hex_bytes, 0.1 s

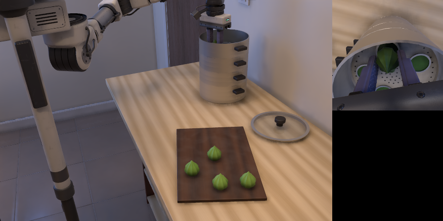R 160 423 1247, 1 100 0, -69 1 72, 32. Base. Camera 644, -3 48 87, 100 6 0

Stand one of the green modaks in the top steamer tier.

801805832800800800BA4800800800
